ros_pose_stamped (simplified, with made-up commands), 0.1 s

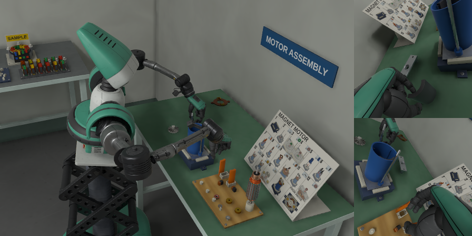R 480 -256 172, 0 0 -100, 64 77 0, 25, tips 15 27 124, 23 67 126, 6 67 126, -10 40 66, -21 39 59. L 483 138 83, -4 -3 -100, -78 63 1, 12, tips 15 -28 124, 15 -66 125, 6 -44 73, -10 -41 65, -22 -40 58. Base. Camera 75 -1472 1161, 16 83 -54, 99 -17 3
right_pose: {position: {x: 0.4804, y: -0.2560, z: 0.1716}, orientation: {x: -0.338, y: -0.941, z: -0.002, w: 0.000}}
right_gripper: {position: 0.0246}
right_thumb: {thumb_x: 0.0148, thumb_y: 0.0271, thumb_z: 0.1240}
right_index: {index_x: 0.0233, index_y: 0.0665, index_z: 0.1256}
right_middle: {middle_x: 0.0061, middle_y: 0.0669, middle_z: 0.1257}
right_ring: {ring_x: -0.0096, ring_y: 0.0402, ring_z: 0.0658}
right_little: {little_x: -0.0209, little_y: 0.0392, little_z: 0.0594}
left_pose: {position: {x: 0.4826, y: 0.1375, z: 0.0828}, orientation: {x: 0.432, y: -0.902, z: 0.006, w: 0.024}}
left_gripper: {position: 0.0118}
left_thumb: {thumb_x: 0.0153, thumb_y: -0.0279, thumb_z: 0.1244}
left_index: {index_x: 0.0154, index_y: -0.0658, index_z: 0.1251}
left_middle: {middle_x: 0.0060, middle_y: -0.0437, middle_z: 0.0732}
left_ring: {ring_x: -0.0097, ring_y: -0.0408, ring_z: 0.0653}
left_little: {little_x: -0.0219, little_y: -0.0396, little_z: 0.0582}
base: {forward: 0.0000, left: 0.0000, turn_left: 0.000}

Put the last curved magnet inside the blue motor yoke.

right_thumb: {thumb_x: 0.0150, thumb_y: 0.0270, thumb_z: 0.1240}
right_index: {index_x: 0.0233, index_y: 0.0669, index_z: 0.1256}
right_middle: {middle_x: 0.0062, middle_y: 0.0668, middle_z: 0.1257}
right_ring: {ring_x: -0.0097, ring_y: 0.0402, ring_z: 0.0659}
right_little: {little_x: -0.0214, little_y: 0.0392, little_z: 0.0587}
left_pose: {position: {x: 0.4807, y: 0.1343, z: 0.0834}, orientation: {x: 0.448, y: -0.894, z: 0.003, w: 0.015}}
left_gripper: {position: 0.0120}
left_thumb: {thumb_x: 0.0155, thumb_y: -0.0277, thumb_z: 0.1239}
left_index: {index_x: 0.0153, index_y: -0.0654, index_z: 0.1250}
left_middle: {middle_x: 0.0065, middle_y: -0.0437, middle_z: 0.0746}
left_ring: {ring_x: -0.0097, ring_y: -0.0397, ring_z: 0.0662}
left_little: {little_x: -0.0217, little_y: -0.0397, little_z: 0.0591}
base: {forward: 0.0001, left: 0.0000, turn_left: 0.000}
